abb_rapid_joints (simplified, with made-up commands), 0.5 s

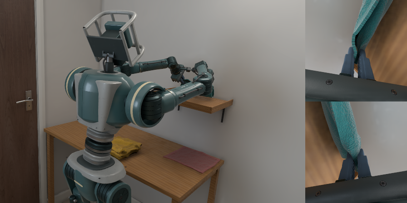R joints 102 13 -90 48 -113 57 -49, 761 -107 488, 78 5 -63, 63 1 78, 8. L joints 100 9 -84 48 56 -64 -43, 754 91 489, 78 4 -62, -62 -2 -79, 8. Torso joints 504. Base. Camera -679 -835 754, 75 62 -24, 65 -76 8
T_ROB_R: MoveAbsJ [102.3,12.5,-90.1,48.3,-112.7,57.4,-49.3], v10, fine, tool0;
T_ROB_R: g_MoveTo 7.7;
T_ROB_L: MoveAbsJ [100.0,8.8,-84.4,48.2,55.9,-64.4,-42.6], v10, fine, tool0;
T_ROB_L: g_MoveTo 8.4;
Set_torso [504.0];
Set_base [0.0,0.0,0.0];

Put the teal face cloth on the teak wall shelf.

T_ROB_R: MoveAbsJ [101.1,12.0,-90.3,47.3,-113.0,56.4,-49.5], v30, fine, tool0;
T_ROB_R: g_MoveTo 5.4;
T_ROB_L: MoveAbsJ [98.8,8.2,-84.4,46.8,55.7,-63.5,-43.1], v30, fine, tool0;
T_ROB_L: g_MoveTo 4.9;
Set_base [-0.1,0.0,0.0];
